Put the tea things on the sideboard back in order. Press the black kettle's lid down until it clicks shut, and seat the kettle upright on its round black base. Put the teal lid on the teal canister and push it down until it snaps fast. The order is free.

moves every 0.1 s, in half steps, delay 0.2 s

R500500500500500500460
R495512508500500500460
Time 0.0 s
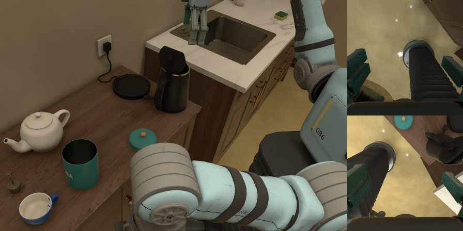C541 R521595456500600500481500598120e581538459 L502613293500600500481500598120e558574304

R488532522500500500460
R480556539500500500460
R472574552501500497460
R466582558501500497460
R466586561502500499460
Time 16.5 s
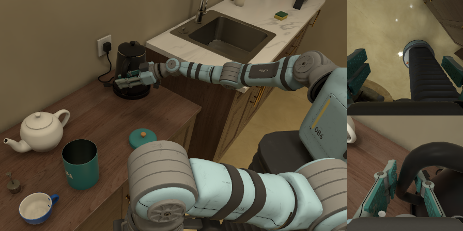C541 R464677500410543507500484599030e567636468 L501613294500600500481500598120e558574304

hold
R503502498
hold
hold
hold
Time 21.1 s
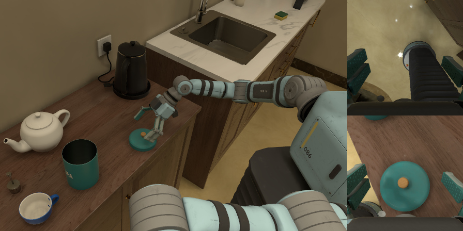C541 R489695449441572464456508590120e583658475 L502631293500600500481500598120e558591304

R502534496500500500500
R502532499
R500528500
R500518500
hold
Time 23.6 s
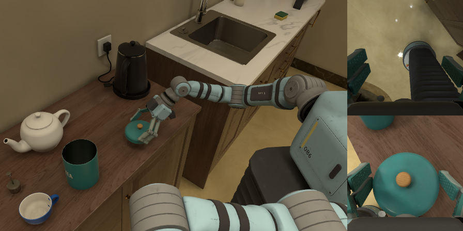C541 R483688441438572469463508593110e574662465 L502631294500600500481500598120e558591304

R440442441499520503500
R442442440498520501500
R447446444500520500500
R454454451501516502500
R466464463501512502500
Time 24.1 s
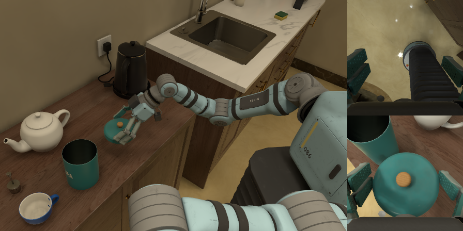C541 R468674427434572479479509597110e558663446 L502631294500600500481500598120e558591304

R476476475501508502500
R488488489
hold
hold
hold
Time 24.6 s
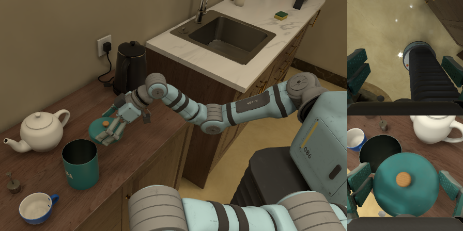C541 R460666418432572487489508599110e549657432 L502631293500600500481500598120e558591304

R482504480497500502500
R464508459493500504500
R449510445493500507500
R443510439491500508500
R450510445492500510500
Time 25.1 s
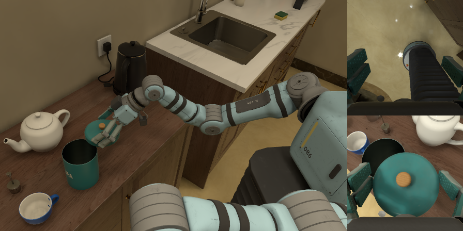C541 R456667415431571485489510599110e548656428 L502631294500600500481500598120e558591304

R463510457492500510500
R478512474
R486512485
R490508488
R490504488
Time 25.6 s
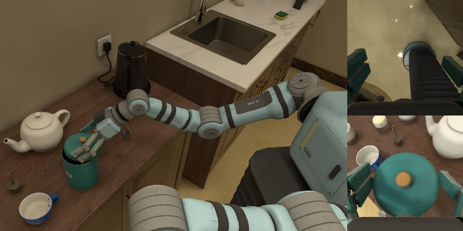C541 R445671402427566481488516598110e544651419 L502631293500600500481500598120e558591304

R493504490503500498500
R498504497507500493500
R500506500509500492500
R500508500509500492500
R503510501506500494500
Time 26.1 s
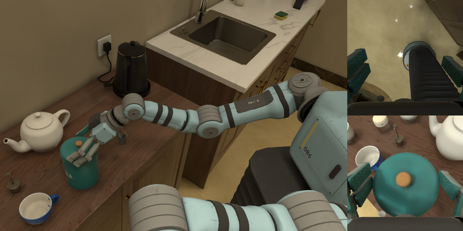C541 R442673400429568483489513599110e541646416 L502631293500600500481500598120e558591304

R503508501502500496500
hold
R500500500502500499500
hold
hold
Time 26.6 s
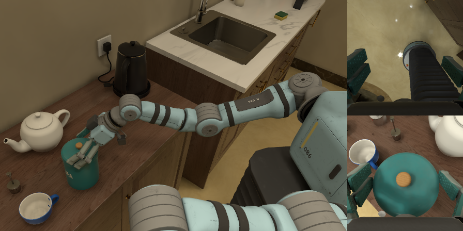C541 R443675400432572485489509599110e541644416 L502631293500600500481500598120e558591304

R500500500
R500506500
R500510500
R502514499
R503516501
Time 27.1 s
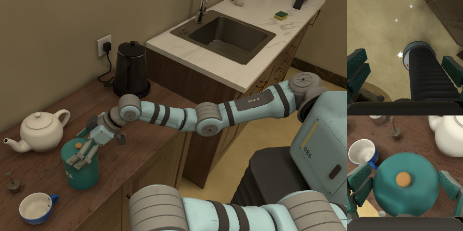C541 R442675400432572486489509599110e541644415 L502631293500600500481500598120e558591304

R500518500
R500520500
R500522500
hold
R500524500
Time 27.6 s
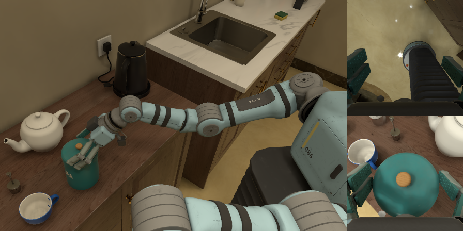C541 R443675400431571486489508599110e541644415 L502631293500600500481500598120e558591304

hold
hold
R500518500
R500512500501500497510
R500510500
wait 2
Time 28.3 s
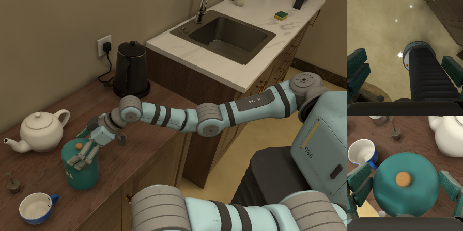C541 R443677400432572486489509599118e541645416 L502631293500600500481500598120e558591304

R503492501
R503472501
R500450500
R500428500
R500412500
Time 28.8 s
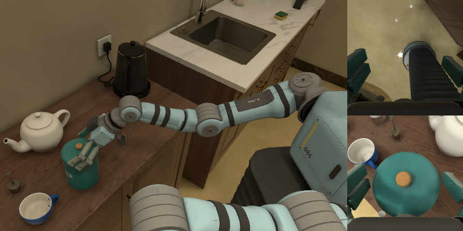C541 R443674400431571486489509599120e541644416 L502631293500600500481500598120e558591304

R500408500
R500412500
R500432500
R500454500
R500478500
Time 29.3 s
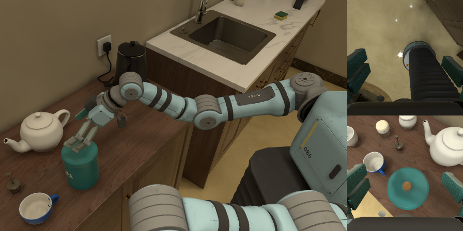C541 R443651400431571486489509599120e537633415 L502631293500600500481500598120e558591304

hold
hold
hold
hold
hold
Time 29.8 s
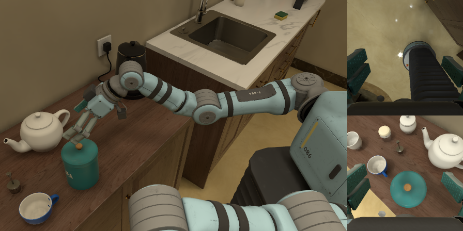C541 R443647400432572486489509599120e536631415 L502631293500600500481500598120e558591304

hold
L500500500
hold
hold
hold
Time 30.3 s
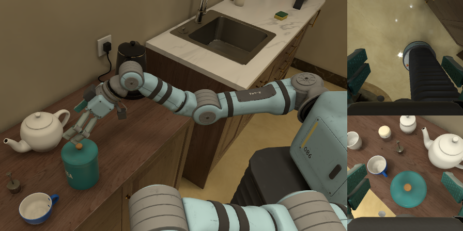C541 R443647400432572486489509599120e536631415 L502631293500600500481500598120e558591304

done
